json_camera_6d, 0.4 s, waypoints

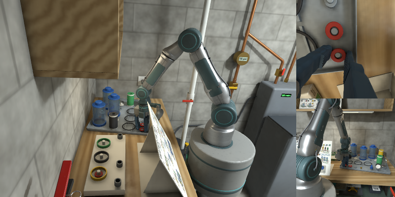R -20 190 1239, 2 92 39, 92 14 -38, 35. Base. Camera 720, 7 -90 -42
{"arm": {"position": [-0.020, 0.190, 1.239], "rotation": [0.402, -0.359, 0.842, 0.915, 0.142, -0.377], "gripper": 0.035}, "base": [0.000, 0.000, 0.000]}

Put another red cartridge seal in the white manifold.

{"arm": {"position": [-0.018, 0.168, 1.229], "rotation": [0.402, -0.359, 0.842, 0.915, 0.143, -0.376], "gripper": 0.034}, "base": [0.000, 0.000, 0.000]}
